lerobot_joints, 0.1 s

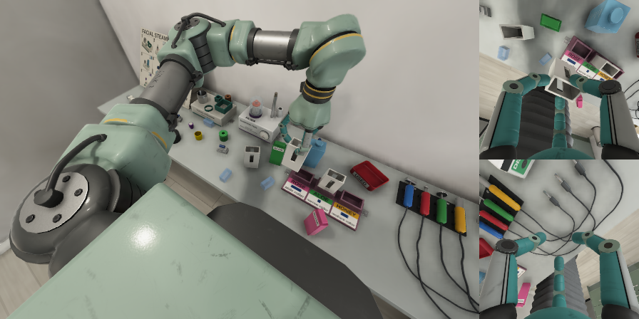R joints 101 68 -99 80 -123 112 -37, 484 -521 199, 0 0 -100, -98 -21 0, 48, tips 0 -32 147, 28 16 147, -28 16 147. L joints 96 29 -84 111 -123 119 13, 442 97 236, 0 0 -100, 87 -49 0, 36, tips 0 28 146, 22 -11 145, -23 -11 146. Torso joints 426. Base. Camera 86 40 602, 48 34 -81, 58 -82 0
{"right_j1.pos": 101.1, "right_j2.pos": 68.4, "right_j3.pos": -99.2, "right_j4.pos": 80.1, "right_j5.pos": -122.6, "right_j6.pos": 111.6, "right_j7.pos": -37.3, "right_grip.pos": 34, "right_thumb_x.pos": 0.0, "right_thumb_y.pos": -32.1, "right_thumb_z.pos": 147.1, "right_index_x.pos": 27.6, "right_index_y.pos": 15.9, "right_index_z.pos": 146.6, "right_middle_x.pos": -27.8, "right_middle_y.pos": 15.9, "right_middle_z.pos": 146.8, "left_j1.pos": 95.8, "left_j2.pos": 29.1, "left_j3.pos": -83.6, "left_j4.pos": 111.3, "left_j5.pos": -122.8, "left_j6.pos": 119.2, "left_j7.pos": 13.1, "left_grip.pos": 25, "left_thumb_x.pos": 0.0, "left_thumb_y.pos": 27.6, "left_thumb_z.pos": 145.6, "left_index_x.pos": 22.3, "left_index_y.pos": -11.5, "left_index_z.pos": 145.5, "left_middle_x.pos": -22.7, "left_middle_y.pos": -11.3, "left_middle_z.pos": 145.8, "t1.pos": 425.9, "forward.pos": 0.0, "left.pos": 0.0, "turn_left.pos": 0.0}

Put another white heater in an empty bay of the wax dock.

{"right_j1.pos": 101.1, "right_j2.pos": 68.4, "right_j3.pos": -99.2, "right_j4.pos": 80.0, "right_j5.pos": -122.6, "right_j6.pos": 111.5, "right_j7.pos": -37.3, "right_grip.pos": 34, "right_thumb_x.pos": 0.0, "right_thumb_y.pos": -32.0, "right_thumb_z.pos": 147.3, "right_index_x.pos": 27.9, "right_index_y.pos": 16.0, "right_index_z.pos": 146.7, "right_middle_x.pos": -28.1, "right_middle_y.pos": 16.0, "right_middle_z.pos": 146.9, "left_j1.pos": 94.7, "left_j2.pos": 27.6, "left_j3.pos": -84.5, "left_j4.pos": 108.8, "left_j5.pos": -123.7, "left_j6.pos": 117.9, "left_j7.pos": 12.6, "left_grip.pos": 15, "left_thumb_x.pos": 0.0, "left_thumb_y.pos": 19.2, "left_thumb_z.pos": 142.6, "left_index_x.pos": 14.1, "left_index_y.pos": -5.8, "left_index_z.pos": 142.2, "left_middle_x.pos": -12.4, "left_middle_y.pos": -3.1, "left_middle_z.pos": 140.9, "t1.pos": 425.9, "forward.pos": 0.0, "left.pos": 0.0, "turn_left.pos": 0.0}
